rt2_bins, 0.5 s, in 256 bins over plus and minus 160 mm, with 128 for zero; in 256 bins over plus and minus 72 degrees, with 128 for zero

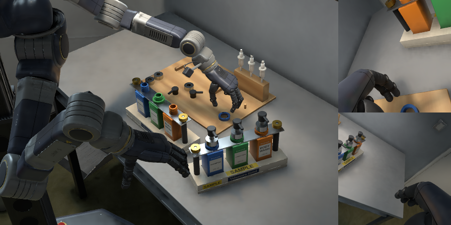R 271 -522 384, 0 0 -100, 98 20 0, 96, tips 15 -12 123, 21 106 124, 4 106 125, -13 107 122, -28 104 102. L 580 48 61, -1 0 -100, -80 60 0, 48, tips 15 -15 124, 24 -78 125, 6 -78 125, -10 -40 66, -21 -39 60. Base. Camera 212 -1287 1160, 10 77 -63, 98 -19 -7

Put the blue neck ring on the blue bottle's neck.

0 128 128 128 128 128 128 0 128 128 128 128 128 128 128 128 128 128 128 128 128 128 128 128 128 113 128 128 128 127 128 128 128 128 128 128 128 128 128 128 128 128 128 128 128 128 128 128
